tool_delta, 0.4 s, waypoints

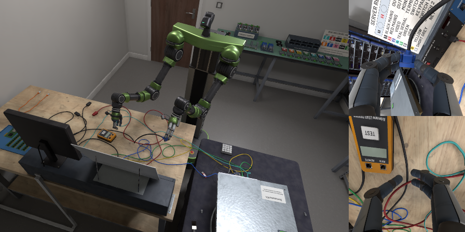R -335 1177 1033, 0 100 0, 21 0 98, 17, tips 0 -18 146, 12 17 146, -12 16 147. L 34 952 763, -31 26 -91, -21 92 34, 26, tips 0 23 145, 12 -21 146, -12 -21 146. Base. Camera 2107, 6 70 71, 100 -8 0

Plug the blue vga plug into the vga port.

R498500526501500502501t500500500i500501500m500500500 L500500500500500500485t500470486i500523491m500523491 B500500500
